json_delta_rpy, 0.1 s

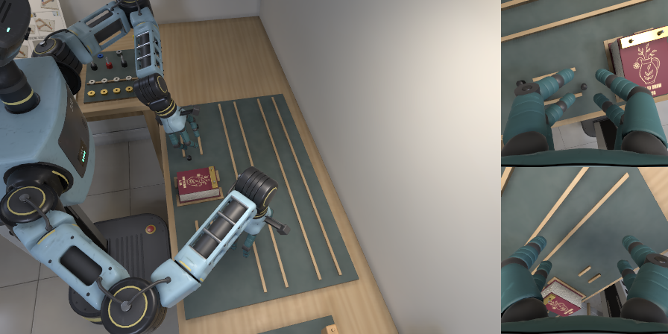R 502 -282 931, 0 0 -100, -71 -70 0, 93, tips 19 -55 131, 19 55 131, -19 55 131, -19 -55 131. L 389 70 913, 36 -10 -93, -27 -96 0, 25, tips 19 21 131, 19 -21 131, -19 -21 131, -19 21 131. Base. Camera 384 -607 1711, 17 55 -82, 97 -23 5

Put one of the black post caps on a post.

{"left": {"position": {"x": 0.1, "y": 0.1, "z": -13.9}}}
